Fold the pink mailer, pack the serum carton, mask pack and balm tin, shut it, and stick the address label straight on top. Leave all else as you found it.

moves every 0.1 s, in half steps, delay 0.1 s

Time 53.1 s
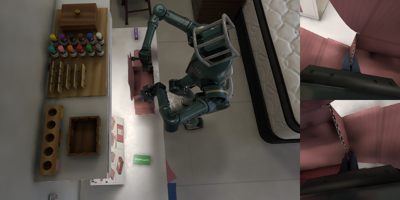C570 R499872447508600501494500600009e518801516 L486873391436577496494500600003e533795328

hold
R497482500
R494448500e507470501
R492426506499500501500 Le497502503
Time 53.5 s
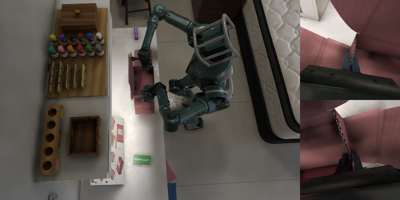C570 R498871447509600500494500600019e518800516 L486873391436577496494500600003e533795328

R490426517496500504500
R482438538490500508500
R474452558484500512500
R471462571481500515500
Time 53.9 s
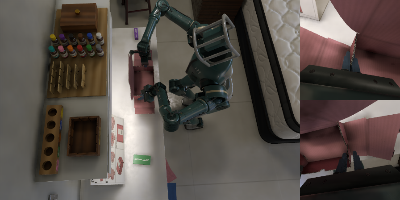C570 R496856451505600497494504600019e523794521 L486873391436577496494500600003e533794328

R470464575480500517500
R468466577480500517500
R468466579480500517500e567514566
R475474564485500513500
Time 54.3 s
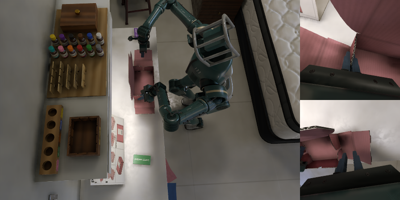C570 R490848466494598482492518598019e535797538 L486873391436577496494500600003e533794328

R489486530493500507500
hold
hold
hold
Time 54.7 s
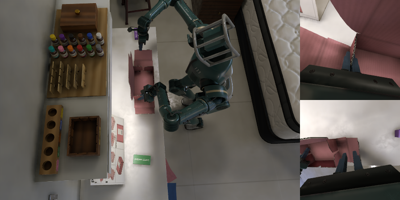C570 R487844475488596475491524597019e543798545 L486873391436577496494500600003e533794328

R490518537494500500491
R482536573489498503489
R481556577487498505500
R487568553487498505500
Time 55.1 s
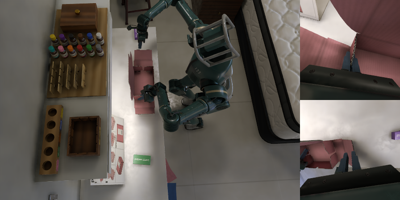C570 R486846480487595473490526596012e547802548 L486873391436577496494500600003e533794328

R494582522487498502500
R500588494487498499500
R502562459486498498500e488512495
R504530430483498498507
